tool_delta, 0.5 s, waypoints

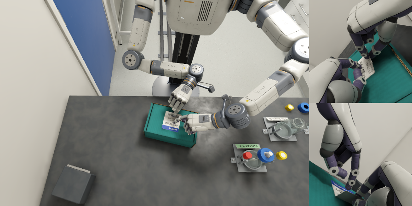R 101 709 315, -44 68 -58, -30 -73 -62, 0, tips 15 41 123, 17 50 125, 6 45 63, -10 43 56, -22 42 51. L 158 724 251, -26 96 -13, 95 24 -19, 0, tips 33 -78 94, 29 -110 121, 5 -40 64, -10 -38 59, -22 -37 55. Base. Camera 1638, 1 89 46, 100 -1 0

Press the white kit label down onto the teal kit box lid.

R501499502500499501500t510518492i503481491m500500500r500500500l501499500 L504505518t500500501i500500500m500500500r500500500l500501501
